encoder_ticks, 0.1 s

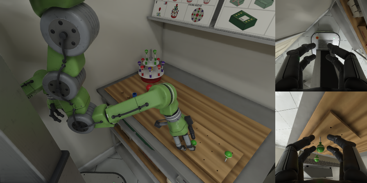R joints 89 -25 17 123 140 108 67, 61 -541 72, -9 -44 -89, 98 -21 0, 32, tips 18 -24 147, 18 24 147, -18 24 147, -18 -23 147. L joints -39 -54 53 101 44 -126 173, 241 70 25, 0 0 -100, 0 -100 0, 29, tips 18 23 147, 18 -22 146, -18 -22 146, -18 23 146. Torso joints 737. Base. Camera -320 -386 619, 80 7 -60, 5 -100 -6
3060,1762,2240,3451,3639,3274,2813,32,18,-24,147,18,24,147,-18,24,147,-18,-23,147,1609,1437,2651,3202,2551,618,4013,29,18,23,147,18,-22,146,-18,-22,146,-18,23,146,737,0,0,2048

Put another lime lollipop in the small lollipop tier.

3063,1763,2240,3451,3640,3272,2812,19,18,-15,147,18,15,147,-18,15,147,-18,-14,147,1609,1437,2651,3202,2551,618,4013,29,18,23,147,18,-23,147,-18,-23,147,-18,23,147,737,0,0,2048
